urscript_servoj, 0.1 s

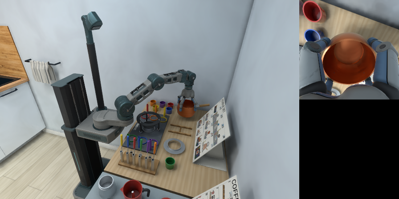R joints -10 -33 53 46 1 80 71, 607 391 965, 3 2 -100, 88 -48 1, 144, tips 0 -82 157, 81 0 158, 0 81 158, -82 0 158. Torso joints 593. Base. Camera 656 -794 1671, -26 83 -49, 95 30 0
servoj([-0.1776, -0.5841, 0.9186, 0.8032, 0.0257, 1.3878, 1.2379])
rq_move(26)
set_thumb([0.000, -0.082, 0.157])
set_index([0.081, 0.000, 0.158])
set_middle([0.000, 0.081, 0.158])
set_ring([-0.082, 0.000, 0.158])
set_torso([0.593])
set_base([0.000, 0.000, 0.0000])

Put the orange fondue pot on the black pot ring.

servoj([-0.0802, -0.7031, 0.7577, 0.9670, 0.0302, 1.3952, 1.3632])
rq_move(50)
set_thumb([0.000, -0.062, 0.159])
set_index([0.053, 0.000, 0.160])
set_middle([0.000, 0.053, 0.160])
set_ring([-0.054, 0.000, 0.161])
set_base([0.000, 0.000, 0.0002])
